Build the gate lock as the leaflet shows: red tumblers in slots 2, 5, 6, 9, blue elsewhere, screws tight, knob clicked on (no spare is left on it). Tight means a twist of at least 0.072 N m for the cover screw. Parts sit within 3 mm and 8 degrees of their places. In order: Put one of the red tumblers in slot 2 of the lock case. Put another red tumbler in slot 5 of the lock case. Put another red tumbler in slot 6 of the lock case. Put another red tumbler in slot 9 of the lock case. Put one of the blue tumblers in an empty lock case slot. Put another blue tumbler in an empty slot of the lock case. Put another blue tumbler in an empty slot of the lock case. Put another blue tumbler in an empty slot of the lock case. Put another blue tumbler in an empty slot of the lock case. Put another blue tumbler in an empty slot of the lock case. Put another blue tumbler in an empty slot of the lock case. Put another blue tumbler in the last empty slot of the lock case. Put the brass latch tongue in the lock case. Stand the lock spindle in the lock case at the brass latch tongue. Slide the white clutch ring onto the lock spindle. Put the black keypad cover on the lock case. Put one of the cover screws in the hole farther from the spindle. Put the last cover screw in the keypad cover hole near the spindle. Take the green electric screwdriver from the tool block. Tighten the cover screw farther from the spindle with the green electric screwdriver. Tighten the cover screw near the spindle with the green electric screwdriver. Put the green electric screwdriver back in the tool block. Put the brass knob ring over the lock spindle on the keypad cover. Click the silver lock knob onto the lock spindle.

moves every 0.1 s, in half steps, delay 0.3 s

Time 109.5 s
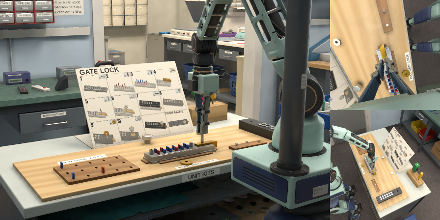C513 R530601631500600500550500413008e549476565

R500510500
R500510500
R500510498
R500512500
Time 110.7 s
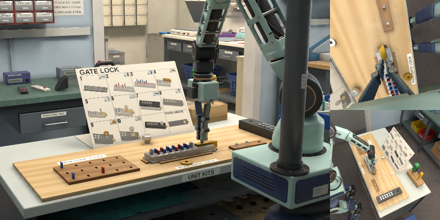C513 R530607631499600500550501413008e546478567

R500500500
hold
hold
hold
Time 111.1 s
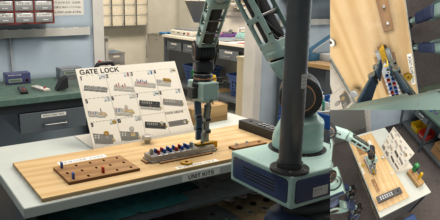C513 R530607631500600500550500413021e546478567

R500476500
R500454502500498500500
R501452513500488500500
R502464525500476500500
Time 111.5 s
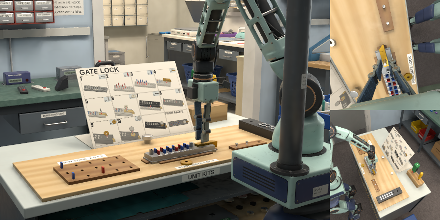C513 R530606631500600500550500413021e546478568

R501480537500468500500
R501494544500464500524
R501502546500462500500
R502502548500462500500
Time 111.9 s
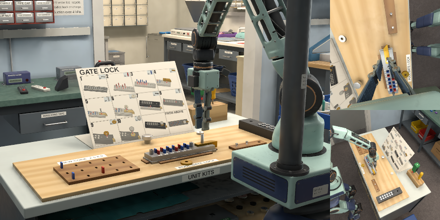C513 R530597634499600500560500420021e551476566

R503500546500462500500
R503500546500464500500
R503500546500464500500
R503500546500462500500
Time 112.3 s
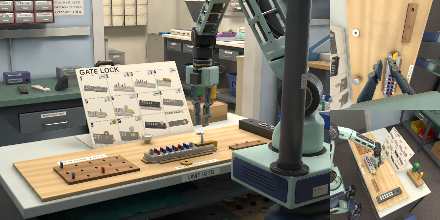C513 R531597644500600500580500440021e549478573

R502500548502462500500
R501502546501462502500
R501502546500462502500
R503500546500462500500
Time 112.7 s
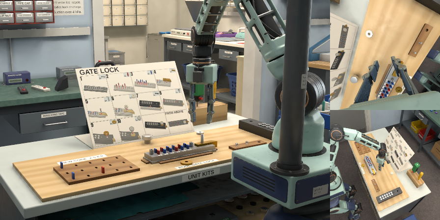C513 R531597655500600499594499466045e547482581

R503500546502464500500
R503500546502464500500
R503504546502462500500
R503508546500462500500e498524534
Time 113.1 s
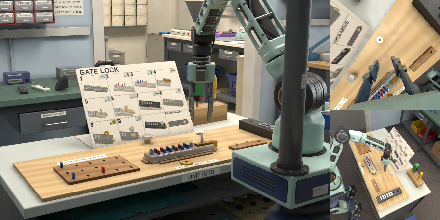C513 R531597665500600499600500494045e547485589

R501514544500462500500e498526534
R502520542501464502500e501526535
R502534533501470502500
R501546527502476500500
